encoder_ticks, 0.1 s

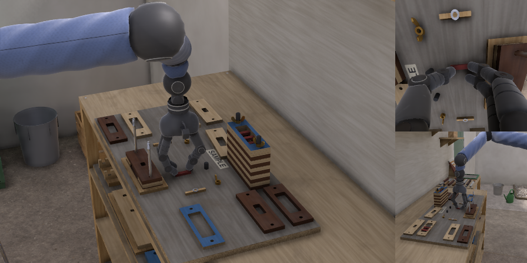R joints 104 33 -121 109 -64 3 -7, 715 -161 47, 0 0 -100, -99 15 0, 23, tips 0 -24 177, 15 23 178, -15 20 178. Torso joints 737. Base. Camera 200 -1721 1025, 30 83 -47, 93 -36 -3
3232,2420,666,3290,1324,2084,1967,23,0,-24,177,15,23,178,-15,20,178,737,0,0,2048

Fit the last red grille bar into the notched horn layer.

3232,2420,666,3290,1324,2084,1967,21,0,-25,177,15,23,177,-15,14,178,737,0,0,2048
